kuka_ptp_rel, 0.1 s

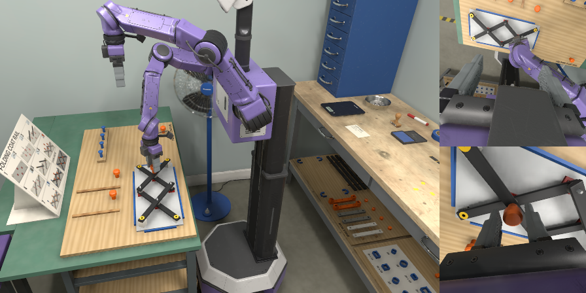R joints 109 2 52 93 95 63 -148, 439 30 97, 0 0 -100, -48 88 0, 39. L joints 152 -2 32 56 29 -122 70, 521 75 529, 0 0 -100, 0 -100 0, 94. Torso joints 821. Base. Camera 474 1289 1001, -21 -81 -54, -97 24 2

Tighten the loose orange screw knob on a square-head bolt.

R: PTP_REL {A1 0.09, A2 0.17, A3 -0.05, A4 0.32, A5 -0.11, A6 -0.15, A7 2.10}
R: GRIP(0.3)
L: PTP_REL {A1 -0.04, A2 -0.03, A3 0.00, A4 -0.06, A5 0.02, A6 -0.03, A7 0.02}
